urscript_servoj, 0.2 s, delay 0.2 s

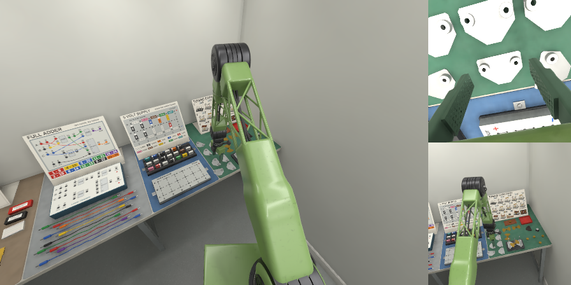R joints -12 55 113 -1 12 72, 778 153 49, 0 0 -100, -86 -51 0, 77. Torso joints 816. Base. Head -1 44. Camera 23 194 919, 72 -2 -69, -2 -100 0
servoj([-0.2108, 0.9604, 1.9712, -0.0115, 0.2088, 1.2576])
rq_move(67)
set_torso([0.816])
set_base([0.000, 0.000, 0.0000])
set_head([-0.0202, 0.7600])

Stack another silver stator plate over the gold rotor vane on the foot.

servoj([-0.2174, 0.9667, 1.9714, -0.0094, 0.2026, 1.2646])
set_head([-0.0227, 0.7604])
